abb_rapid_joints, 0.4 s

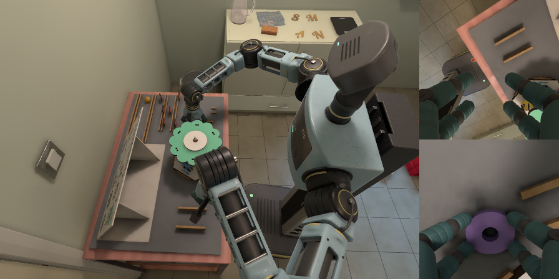R joints 74 43 -88 89 -102 81 63, 509 -205 24, 0 0 -100, -96 29 0, 37, tips 19 -26 131, 19 27 131, -19 30 131, -19 -26 131. L joints 116 68 -85 122 -66 109 34, 359 250 307, 0 0 -100, 91 -41 0, 33, tips 19 25 131, 19 -25 131, -19 -25 131, -19 25 131. Torso joints 731. Base. Camera 342 446 936, 8 -53 -84, -99 -14 0
T_ROB_R: MoveAbsJ [73.8,43.2,-87.9,89.1,-102.0,80.6,63.3], vmax, fine, tool0;
T_ROB_R: g_MoveTo 37.0;
T_ROB_R: Set_thumb [18.6,-26.4,130.6];
T_ROB_R: Set_index [18.6,26.9,130.9];
T_ROB_R: Set_middle [-18.6,30.0,131.0];
T_ROB_R: Set_ring [-18.6,-25.5,130.8];
T_ROB_L: MoveAbsJ [115.5,67.5,-84.5,121.7,-65.6,108.9,34.5], vmax, fine, tool0;
T_ROB_L: g_MoveTo 33.0;
T_ROB_L: Set_thumb [18.6,24.7,131.0];
T_ROB_L: Set_index [18.6,-24.5,131.3];
T_ROB_L: Set_middle [-18.6,-25.2,131.1];
T_ROB_L: Set_ring [-18.6,24.7,130.8];
Set_torso [731.0];
Set_base [0.0,0.0,0.0];

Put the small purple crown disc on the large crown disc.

T_ROB_R: MoveAbsJ [74.6,43.3,-87.5,89.5,-101.4,81.7,63.4], vmax, fine, tool0;
T_ROB_R: g_MoveTo 20.8;
T_ROB_R: Set_thumb [18.6,-18.2,128.9];
T_ROB_R: Set_index [18.6,13.6,127.9];
T_ROB_R: Set_middle [-18.6,16.0,128.2];
T_ROB_R: Set_ring [-18.6,-12.8,127.4];
T_ROB_L: g_MoveTo 33.2;
T_ROB_L: Set_thumb [18.6,24.4,131.1];
T_ROB_L: Set_index [18.6,-24.8,131.3];
T_ROB_L: Set_middle [-18.6,-25.4,131.1];
T_ROB_L: Set_ring [-18.6,24.0,130.4];
